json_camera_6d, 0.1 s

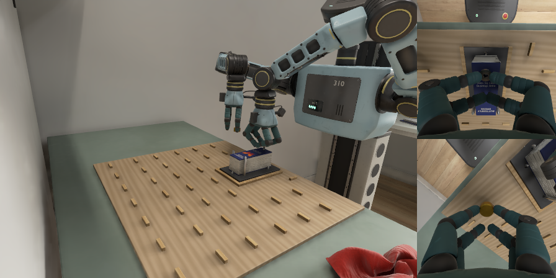R 89 -45 932, -3 95 31, -16 30 -94, 20, tips 19 -18 131, 19 19 131, -19 9 128, -19 -10 128. L 166 32 808, -3 95 31, 54 27 -80, 9, tips 19 11 109, 19 -14 109, -19 -7 107, -19 6 108. Base. Camera 357, 3 -95 -31
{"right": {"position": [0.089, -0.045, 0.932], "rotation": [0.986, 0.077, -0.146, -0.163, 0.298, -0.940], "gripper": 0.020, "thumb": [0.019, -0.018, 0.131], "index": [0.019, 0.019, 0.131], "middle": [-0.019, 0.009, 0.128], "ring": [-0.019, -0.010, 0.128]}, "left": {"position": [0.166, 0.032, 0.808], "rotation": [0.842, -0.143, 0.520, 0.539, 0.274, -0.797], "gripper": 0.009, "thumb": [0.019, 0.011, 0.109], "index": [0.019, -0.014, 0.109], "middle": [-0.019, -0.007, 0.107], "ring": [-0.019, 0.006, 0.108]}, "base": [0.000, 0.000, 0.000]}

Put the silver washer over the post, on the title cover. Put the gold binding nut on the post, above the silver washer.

{"right": {"position": [0.089, -0.046, 0.932], "rotation": [0.986, 0.076, -0.146, -0.163, 0.300, -0.940], "gripper": 0.006, "thumb": [0.019, -0.012, 0.129], "index": [0.019, 0.009, 0.128], "middle": [-0.019, 0.009, 0.128], "ring": [-0.019, -0.010, 0.128]}, "left": {"position": [0.166, 0.036, 0.809], "rotation": [0.842, -0.143, 0.521, 0.539, 0.275, -0.796], "gripper": 0.000, "thumb": [0.019, 0.008, 0.107], "index": [0.019, -0.009, 0.106], "middle": [-0.019, -0.005, 0.106], "ring": [-0.019, 0.005, 0.106]}, "base": [0.000, 0.000, 0.000]}
